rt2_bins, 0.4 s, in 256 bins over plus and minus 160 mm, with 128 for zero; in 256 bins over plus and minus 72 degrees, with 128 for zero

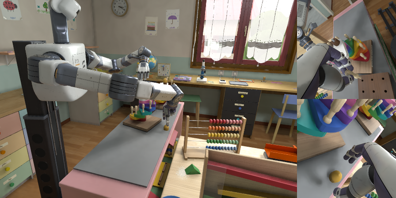R 590 34 866, -1 0 -100, -8 100 0, 67, tips 15 6 124, 24 88 126, 6 88 126, -10 41 66, -21 39 60. L 424 268 1028, 0 -2 -100, 2 100 -2, 5, tips 15 -37 124, 24 -57 125, 7 -57 125, -10 -41 60, -21 -40 54. Base. Camera 513 -939 1322, -3 95 -32, 100 3 1

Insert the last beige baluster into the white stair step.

0 128 128 128 128 128 128 77 128 128 128 128 128 128 128 128 128 128 128 128 128 128 128 163 67 155 127 128 121 255 128 128 128 128 128 128 128 128 128 128 127 127 128 128 127 128 128 128
